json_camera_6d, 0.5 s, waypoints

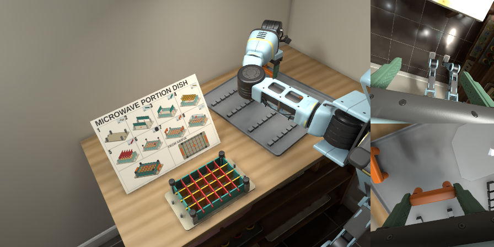R 380 -240 1326, 13 70 70, 53 55 -64, 77. L 479 391 459, 13 70 70, -59 -52 62, 110. Base. Camera 905, -13 -70 -70
{"right": {"position": [0.380, -0.240, 1.326], "rotation": [0.834, -0.463, 0.300, 0.535, 0.548, -0.643], "gripper": 0.077}, "left": {"position": [0.479, 0.391, 0.459], "rotation": [-0.800, 0.490, -0.345, -0.586, -0.518, 0.623], "gripper": 0.110}, "base": [0.000, 0.000, 0.000]}

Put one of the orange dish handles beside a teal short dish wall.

{"right": {"position": [0.311, -0.133, 1.197], "rotation": [0.843, -0.452, 0.293, 0.522, 0.553, -0.649], "gripper": 0.067}, "left": {"position": [0.479, 0.392, 0.459], "rotation": [-0.800, 0.491, -0.345, -0.586, -0.518, 0.623], "gripper": 0.110}, "base": [0.000, 0.000, 0.000]}
